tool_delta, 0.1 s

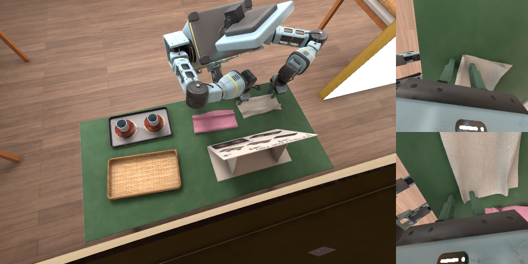R 290 985 651, 0 100 2, 24 2 -97, 34. L 508 985 706, 0 100 2, 24 2 -97, 34. Base. Camera 999, 4 91 40, 100 -4 0

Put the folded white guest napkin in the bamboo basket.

R500501501501499500497 L500502501501500500496 B500500500
